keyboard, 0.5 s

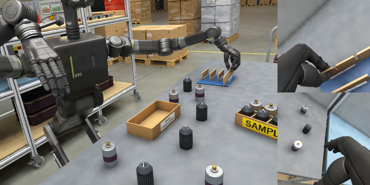R -255 203 632, 0 100 0, 66 0 -75, 96, tips 15 -12 123, 21 106 124, 4 106 125, -13 107 122, -28 104 102. L 474 394 1253, 0 100 1, -84 0 55, 0, tips 15 -38 125, 24 -52 126, 6 -53 125, -10 -40 65, -21 -39 59. Base. Camera 456, -3 36 93, 100 9 0

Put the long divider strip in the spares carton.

L> a36 r73 s45 e1 x1 thumb 1 -11 -4 index -2 7 -2 middle 0 6 -3 ring 0 0 -4 little 1 -1 -3
